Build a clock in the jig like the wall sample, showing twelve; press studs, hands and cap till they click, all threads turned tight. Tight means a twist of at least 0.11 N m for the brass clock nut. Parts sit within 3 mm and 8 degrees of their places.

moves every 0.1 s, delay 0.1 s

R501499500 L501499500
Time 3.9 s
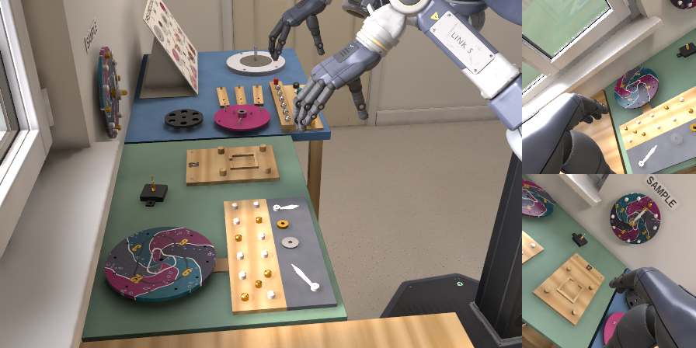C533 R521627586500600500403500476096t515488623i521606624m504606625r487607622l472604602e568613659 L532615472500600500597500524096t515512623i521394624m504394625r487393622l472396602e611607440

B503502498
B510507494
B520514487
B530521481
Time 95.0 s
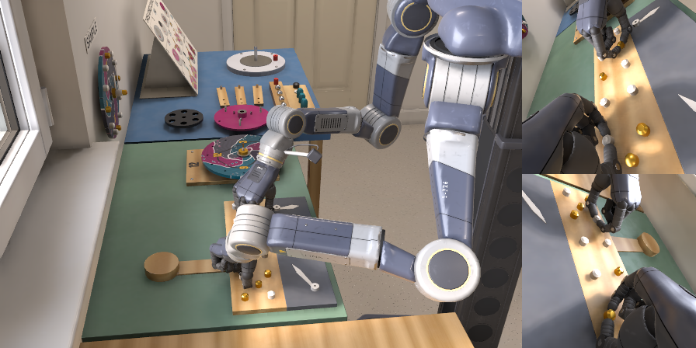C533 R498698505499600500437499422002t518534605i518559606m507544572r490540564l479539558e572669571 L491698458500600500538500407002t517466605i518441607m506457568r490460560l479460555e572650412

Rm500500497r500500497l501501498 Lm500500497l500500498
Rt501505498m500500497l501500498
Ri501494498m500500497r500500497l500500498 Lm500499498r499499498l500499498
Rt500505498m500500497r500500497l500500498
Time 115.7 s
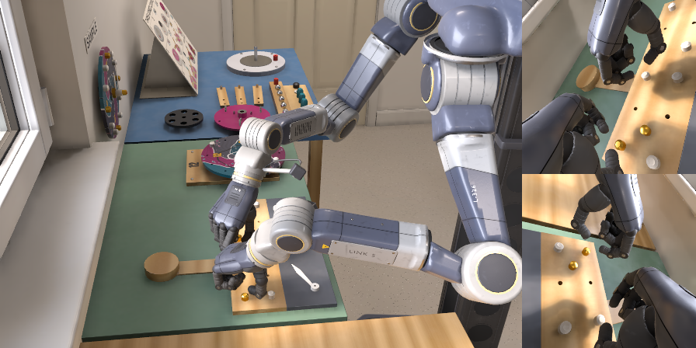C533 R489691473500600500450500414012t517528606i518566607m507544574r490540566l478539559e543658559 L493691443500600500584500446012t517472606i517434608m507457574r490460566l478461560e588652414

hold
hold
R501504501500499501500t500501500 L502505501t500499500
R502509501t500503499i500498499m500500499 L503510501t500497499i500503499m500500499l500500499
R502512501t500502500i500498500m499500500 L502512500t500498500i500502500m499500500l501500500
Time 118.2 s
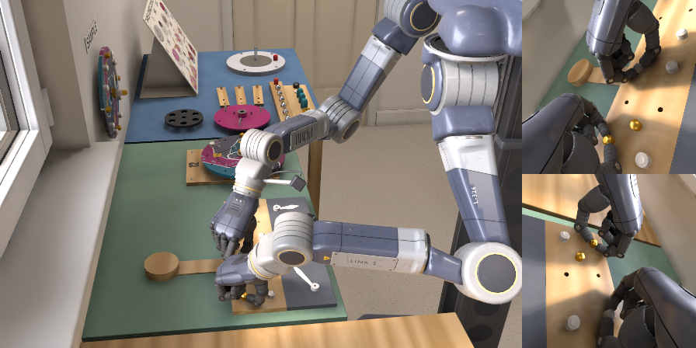C533 R489697473499600500450499413002t518534606i519559607m506544568r490540560l479540554e545659559 L493698443500600500584500446002t518465606i518441607m506456567r490460560l479460554e590654416

R502500501m500500497r500501498l500501498 L501499500
R502498501 L501497500m500500497l500499498
R501494501 L501493501i501506498m500499498r499499498
R501489502m500501498r499501499l500501499 L501488503
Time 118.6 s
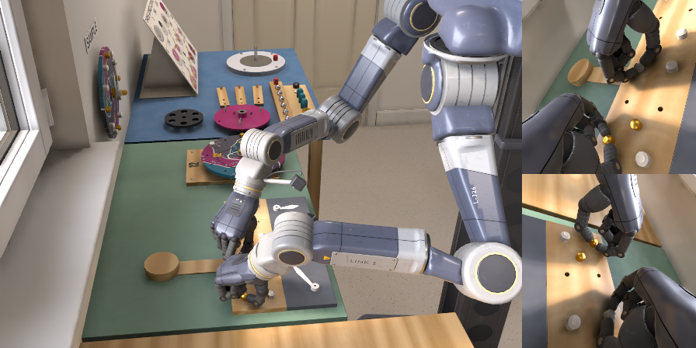C533 R489697473499600500450500413002t518534606i519559607m506544565r490541558l479540552e545659559 L493697443500600500584500446002t518465606i518441607m506456564r491459557l479459552e590654416

R502484511500502500500 L499485513500502500500
R503483522500503500500 L496483525500503500500m500499499r500498499
R504485535500505500500r500501499 L492484538500503501500
R504488544500507500500 L491487547500504500500
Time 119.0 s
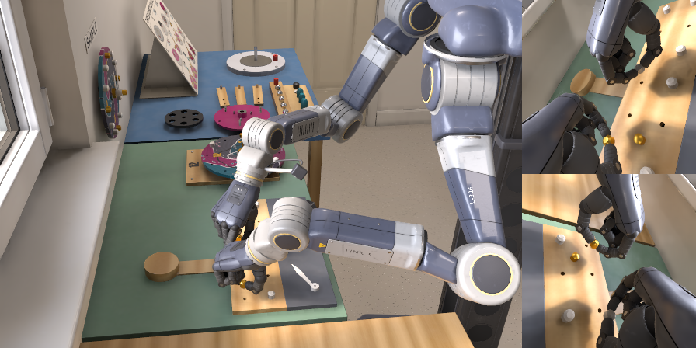C533 R490691479499600500448500415002t518534606i519559608m506545563r490541557l478541551e548661563 L492691450500600500583500444002t518466606i518441607m506455563r490458556l478459551e584653415

R505490549500507500500 L490490552500505500500e465500503
R505492549500507499500 L490491553500505500500e463499505
R505493549500507499500 L490492552500505501500e462499509
R505494549500507500500 L490494552500505501500e461499512
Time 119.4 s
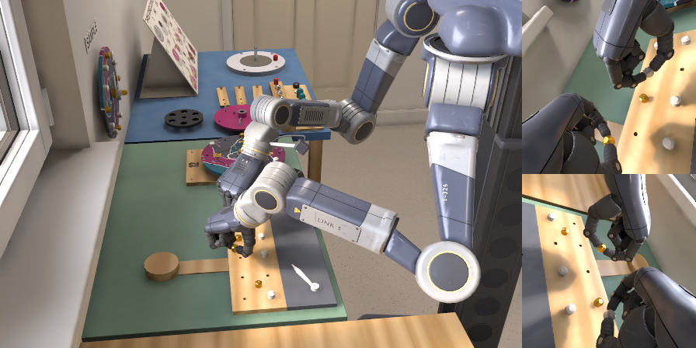C533 R491687500500600500439499421002t518534606i519559608m506545563r490542556l478541551e560666570 L486686472501600500578500438003t518466606i518441607m506454563r490457556l478459551e568653417

R506494549501507500500 L490495552500505500500e460497514
R506495549501507500500 L490494552500504500500e459494517
R505496549500508500500 L490495552500505501500e460493520
R505496549500508499500 L490496552501505501500e461492523
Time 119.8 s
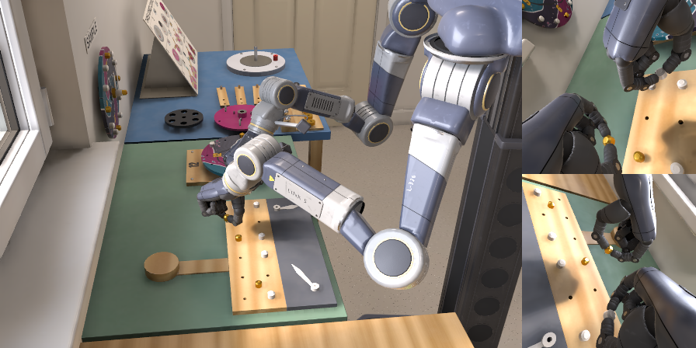C533 R492685521499600500430499428002t518534606i519559608m506545563r490542556l478541551e572669572 L480684494501600499574499433003t518466606i518441607m506454563r490457556l478459551e549651424

R506496549501507499500 L490496552501505501500e462490526
R506496549501507500500 L490496552500505501500e463488530
R505497549500507500500 L491496552500505500500e466487533
R505497549500507500500 L491496553501505500500e469485535
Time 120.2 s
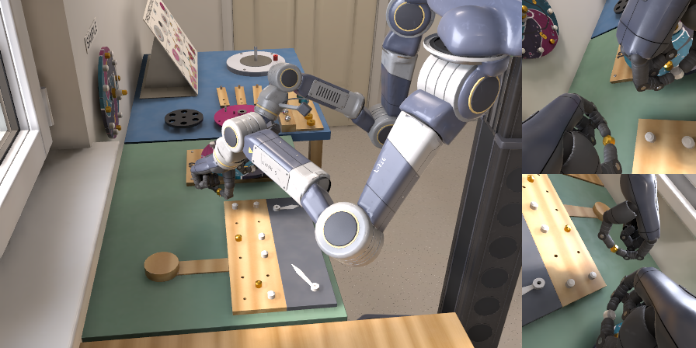C533 R493683543499600500423499437002t518534606i519559608m506545563r490542556l478541551e578670572 L475683516500600499568499427003t518466606i518441607m506454563r490457556l478459551e533645436

R505498548500507500500 L490497552501505501500e472484538
R506498548501508500500 L490497551501505501500e476484540
R506498548501508499500 L490498551501504501500e479483543
R505498548500507499500 L490498551500504501500
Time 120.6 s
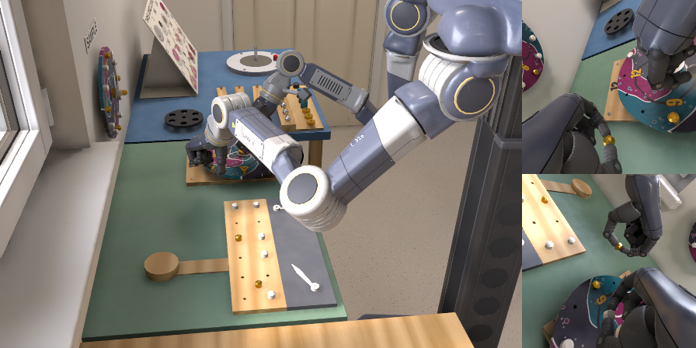C533 R495682564499600500416499446002t518534606i519559608m506545563r490542556l478541551e580670571 L469682539501600500563500422003t518466606i518441607m506454563r490457556l478459551e521638453

R505499549500507500500 L490499551500505501500
R505500547500507500500 L490500550501505500500
R505501539500506500500 L491501542501504500500
R504502529501505500500 L494502532500503501500
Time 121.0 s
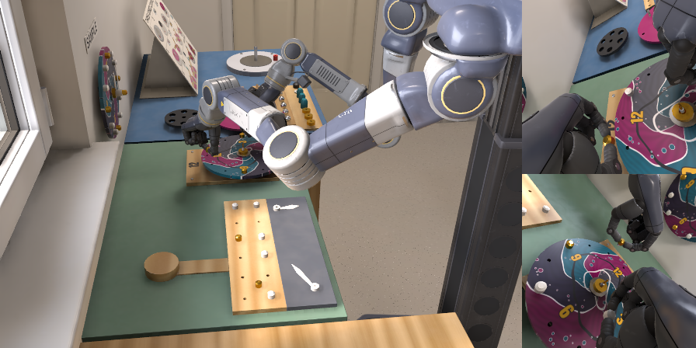C533 R496682585500600499411500455002t518534606i519559608m506545563r490542556l478541551e577670573 L464682561501600500557499418003t518466606i518441607m506454563r490457556l478459551e517630474

R502506515 L497506516
R501508504 L499508504501501501500
R501505499 L500506498
hold
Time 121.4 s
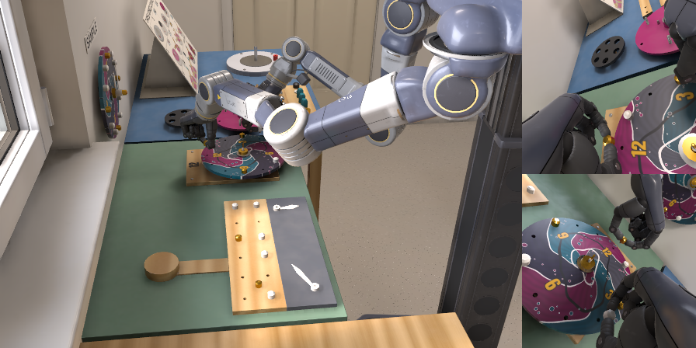C533 R496685592500600500409500458002t518534606i519559608m506545563r490542556l478541551e577670573 L462684568501600500555499417003t518466606i518441607m506454563r490457556l478459551e517629480

hold
hold
hold
L501499498
R501499497 L501499497
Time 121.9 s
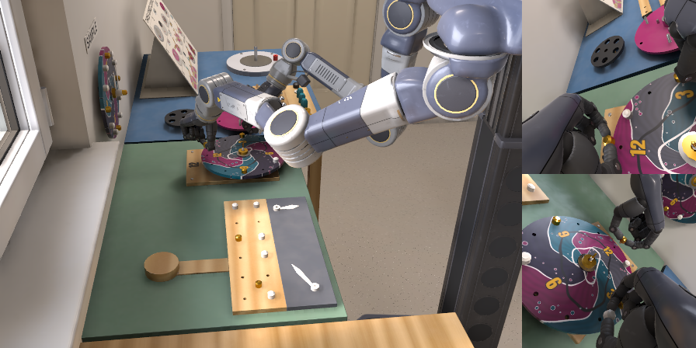C533 R496685591500600500409500458002t518534606i519559608m506545563r490542556l478541551e578670573 L462685568500600500555500417003t518466606i518441607m506454563r490457556l478459551e517629480

L501499497
hold
hold
hold
